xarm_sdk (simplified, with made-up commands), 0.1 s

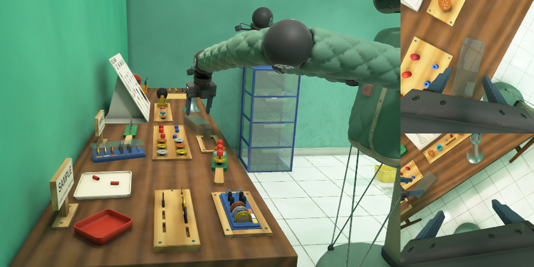R 515 -427 242, 32 -13 -94, -38 -92 0, 110. L 740 -256 74, 6 -30 -95, -98 -21 0, 73. Base. Camera 962 1151 383, -16 -95 -27, -99 16 2
right.set_servo_cartesian([514.9, -427.3, 242.3, -179.8, -20.1, -22.4])
right.set_gripper_position(850)
left.set_servo_cartesian([739.9, -256.0, 73.6, 179.9, -17.8, -77.9])
left.set_gripper_position(567)
base.move(0.0, 0.0, 0.0)

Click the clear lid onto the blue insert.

right.set_servo_cartesian([514.8, -427.3, 242.3, -179.8, -20.1, -22.4])
left.set_servo_cartesian([740.2, -258.4, 64.8, 179.7, -18.2, -77.8])
left.set_gripper_position(609)
